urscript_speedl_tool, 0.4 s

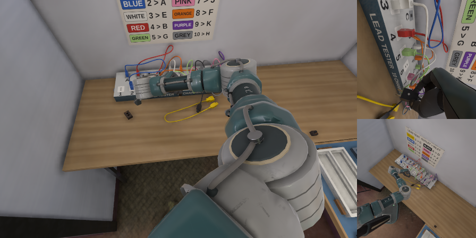R 4 582 535, 77 63 8, -11 1 99, 3, tips 16 35 124, 17 61 125, 6 45 63, -10 44 55, -22 42 51. Base. Head -45 57. Camera 696, 0 84 54, 100 0 0

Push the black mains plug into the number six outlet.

speedl(in_tool([0.010, 0.103, 0.006, 0.00, 0.00, 0.00]), a=5)
rq_move(255)
set_thumb([0.002, 0.001, 0.000])
set_index([0.000, 0.000, 0.000])
set_middle([0.000, 0.000, 0.000])
set_ring([0.000, 0.000, 0.000])
set_little([0.000, 0.000, 0.000])
set_base([0.000, 0.000, 0.000])
set_head([0.00, 0.00])
